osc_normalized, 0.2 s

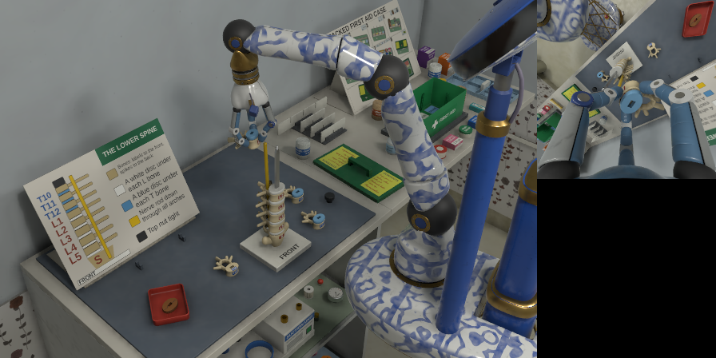R 481 93 1195, -12 -2 -99, 97 19 -13, 33, tips 0 -14 146, 26 14 146, -26 15 146. Base. Camera -268 1214 2102, 43 -67 -61, -85 -53 -1

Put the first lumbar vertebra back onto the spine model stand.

[-0.130, -0.188, 0.004, -0.010, 0.011, 0.044, 0.74, 0.000, 0.000, 0.000, 0.000, 0.000, 0.000, 0.000, 0.000, 0.000, 0.000, 0.000, 0.000]
